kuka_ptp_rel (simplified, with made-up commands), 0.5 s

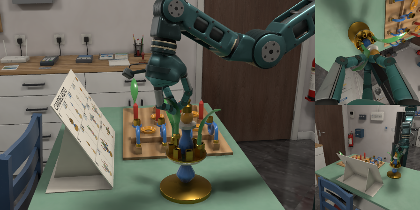R joints 22 52 68 9 -107 148, 547 -214 270, -39 -11 -91, -89 -20 41, 3, tips 0 -14 151, 7 4 150, -6 3 150. Torso joints 833. Base. Camera 1124 435 571, -59 -74 -32, -78 63 -1

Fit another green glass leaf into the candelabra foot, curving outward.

PTP_REL {A1 0.02, A2 -1.03, A3 -1.18, A4 -0.09, A5 2.19, A6 -0.37}
GRIP(10.5)
